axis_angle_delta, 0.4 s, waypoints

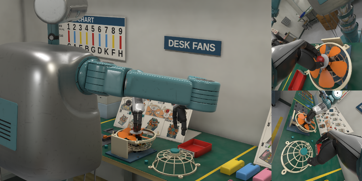R 472 -237 968, 0 0 -100, 54 84 0, 44, tips 15 6 124, 16 87 125, 6 44 74. L 489 4 913, 0 -1 -100, 64 77 -1, 17, tips 17 -26 124, 24 -60 125, 7 -56 125. Base. Camera -754 -1112 1478, 72 65 -23, 67 -74 1

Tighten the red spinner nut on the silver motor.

right position: -0.1 0.0 0.0; rotation: -0.32 0.14 0.94 0.8; gripper: 4.5; thumb: 0.0 0.0 0.0; middle: 0.0 0.0 -0.1
left position: 0.0 0.2 0.0; rotation: 0.91 -0.31 0.26 0.4; gripper: 2.0; thumb: 0.0 0.1 0.0; index: 0.0 -0.1 0.0; middle: 0.0 -0.1 0.0
base: 0.0 0.0 0.0
